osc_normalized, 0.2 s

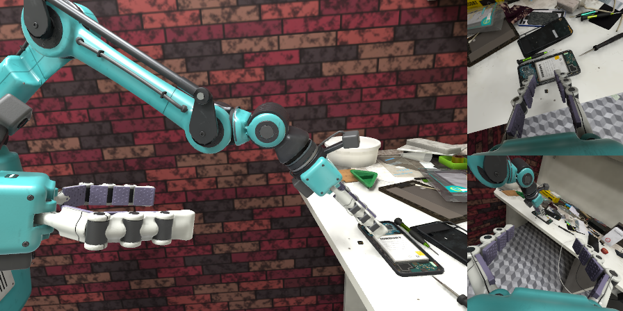R 550 -188 198, 84 45 -29, 50 -85 14, 116. L 859 4 54, 69 -7 -73, -10 -100 0, 41. Camera 624 -467 332, -1 96 -28, 100 -1 -7

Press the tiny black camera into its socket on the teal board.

[0.000, 0.000, 0.000, 0.000, 0.000, 0.000, -1.00, -0.023, 0.008, -0.044, -0.004, 0.009, -0.015, 0.73]
